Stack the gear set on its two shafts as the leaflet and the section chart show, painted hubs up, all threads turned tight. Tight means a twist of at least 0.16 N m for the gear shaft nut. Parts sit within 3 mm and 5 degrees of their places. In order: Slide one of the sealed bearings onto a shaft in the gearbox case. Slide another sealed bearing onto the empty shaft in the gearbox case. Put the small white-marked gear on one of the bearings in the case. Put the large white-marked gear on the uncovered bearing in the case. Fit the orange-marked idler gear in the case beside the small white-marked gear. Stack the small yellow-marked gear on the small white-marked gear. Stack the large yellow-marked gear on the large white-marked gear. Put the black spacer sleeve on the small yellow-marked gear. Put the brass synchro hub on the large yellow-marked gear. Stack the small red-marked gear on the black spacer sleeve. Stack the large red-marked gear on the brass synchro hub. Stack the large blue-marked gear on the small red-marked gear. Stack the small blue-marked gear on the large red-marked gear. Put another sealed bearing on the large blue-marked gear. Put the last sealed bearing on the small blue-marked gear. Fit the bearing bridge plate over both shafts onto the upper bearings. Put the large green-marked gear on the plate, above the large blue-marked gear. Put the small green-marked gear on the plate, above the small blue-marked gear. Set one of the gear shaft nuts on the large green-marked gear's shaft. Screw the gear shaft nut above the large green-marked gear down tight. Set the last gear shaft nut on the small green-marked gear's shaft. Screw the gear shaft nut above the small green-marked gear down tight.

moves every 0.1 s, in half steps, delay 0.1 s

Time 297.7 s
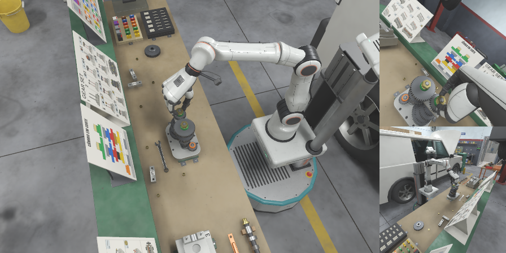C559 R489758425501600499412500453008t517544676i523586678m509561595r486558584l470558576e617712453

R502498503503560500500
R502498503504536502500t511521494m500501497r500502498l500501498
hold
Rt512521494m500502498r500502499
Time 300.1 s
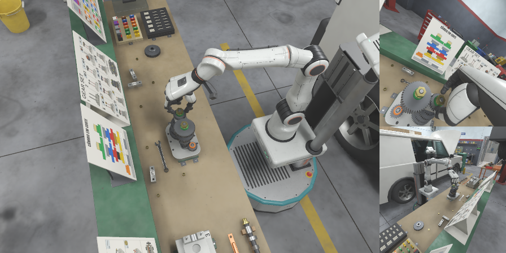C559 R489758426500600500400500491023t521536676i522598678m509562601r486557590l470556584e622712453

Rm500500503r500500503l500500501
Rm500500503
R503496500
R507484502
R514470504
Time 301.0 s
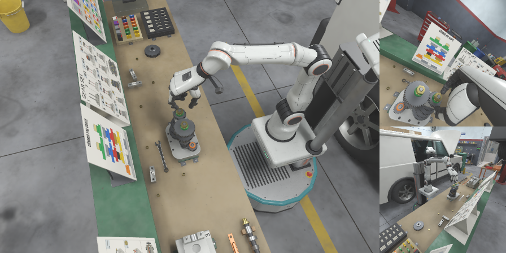C559 R496750427500600500400500492023t521536676i522598678m509562605r486557594l470556585e627712454

R578462525
R572468527
R560476524
R548482519
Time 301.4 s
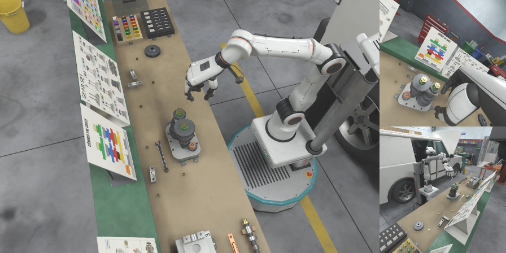C559 R512741431499600500400499492023t521536676i522598678m509562605r486557594l470556585e641713457

R534486514
R524490511
R511496507
hold
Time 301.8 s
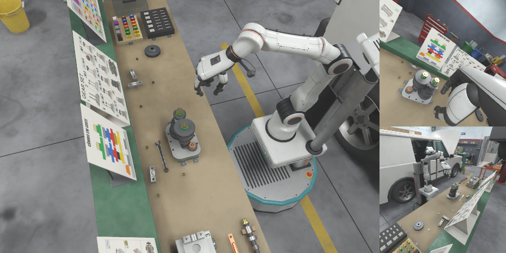C559 R520738435499600500400499492023t521536676i522598678m509562605r486557594l470556585e648714457

hold
hold
hold
hold
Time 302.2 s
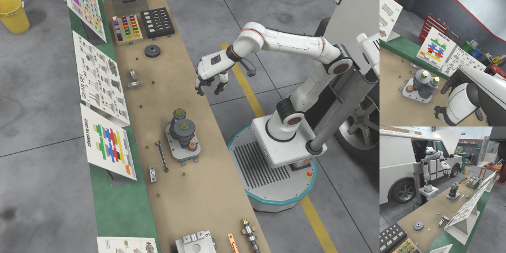C559 R521738435500600500400500491023t521536676i522598678m509562605r486557594l470556585e648714457

R498502501
hold
hold
hold
hold
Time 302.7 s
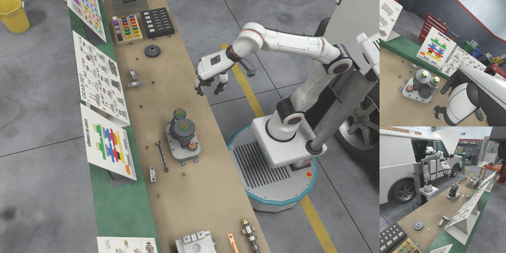C559 R520738435500600500400500491023t521536676i522598678m509562605r486557594l470556585e648714457

hold
hold
hold
hold
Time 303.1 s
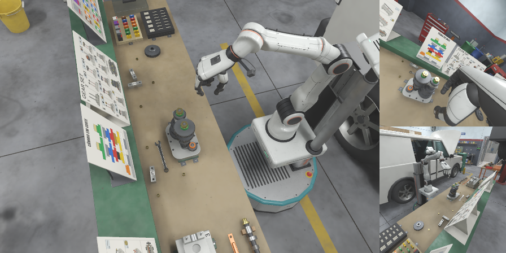C559 R520738435500600500400500491023t521536676i522598678m509562605r486557594l470556585e648714457

hold
hold
hold
hold
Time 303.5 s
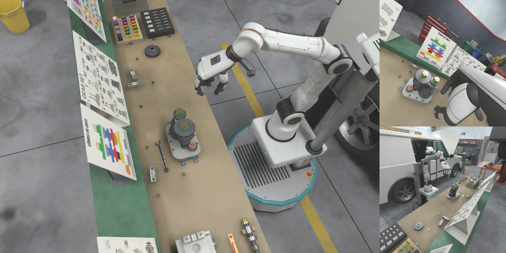C559 R520738435500600500400500491023t521536676i522598678m509562605r486557594l470556585e648714457

done
